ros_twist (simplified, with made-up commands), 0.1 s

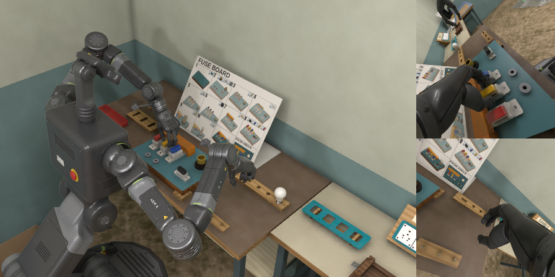R 361 -416 171, 0 0 -100, 100 0 0, 28, tips 15 25 125, 24 68 125, 7 68 125, -10 41 66, -21 39 59. L 371 13 91, 0 0 -100, 2 100 0, 30, tips 15 -24 124, 24 -69 125, 7 -70 125, -10 -42 60, -22 -40 54. Base. Camera -507 -1193 1272, 53 58 -62, 74 -67 1

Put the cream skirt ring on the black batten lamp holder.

right_twist: {linear: {x: 0.000, y: 0.000, z: 0.000}, angular: {x: 0.00, y: 0.00, z: 0.00}}
right_gripper: {position: 0.028}
right_thumb: {thumb_x: 0.000, thumb_y: 0.000, thumb_z: 0.000}
right_index: {index_x: 0.000, index_y: 0.000, index_z: 0.000}
right_middle: {middle_x: 0.000, middle_y: 0.000, middle_z: 0.000}
right_ring: {ring_x: 0.000, ring_y: 0.000, ring_z: 0.000}
right_little: {little_x: 0.000, little_y: 0.000, little_z: 0.000}
left_twist: {linear: {x: 0.001, y: 0.000, z: 0.109}, angular: {x: 0.00, y: 0.00, z: 0.00}}
left_gripper: {position: 0.031}
left_thumb: {thumb_x: 0.000, thumb_y: 0.000, thumb_z: 0.000}
left_index: {index_x: 0.000, index_y: 0.000, index_z: 0.000}
left_middle: {middle_x: 0.000, middle_y: 0.000, middle_z: 0.000}
left_ring: {ring_x: 0.000, ring_y: 0.000, ring_z: 0.000}
left_little: {little_x: 0.000, little_y: 0.000, little_z: 0.000}
cmd_vel: {linear: {x: 0.000, y: 0.000}, angular: {z: 0.00}}
